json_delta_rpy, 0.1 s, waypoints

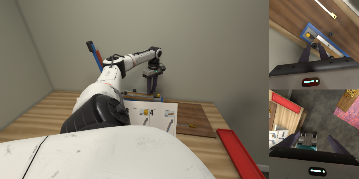R 435 -72 460, 0 0 -100, 0 -100 0, 128. L 321 740 126, 0 0 -100, -90 -43 0, 35. Base. Head 80 32. Camera 86 88 566, 15 83 -53, 98 -18 0

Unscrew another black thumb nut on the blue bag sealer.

{"right": {"position": {"x": -0.3, "y": -1.2, "z": -0.2}}, "left": {"position": {"x": 0.3, "y": -0.1, "z": -1.0}, "rotation": {"roll": -0.1, "pitch": 0.0, "yaw": -39.4}}, "base": {"forward": -0.1, "left": -0.1, "turn_left": 0.0}, "head": {"pan": -0.4, "tilt": -0.1}}
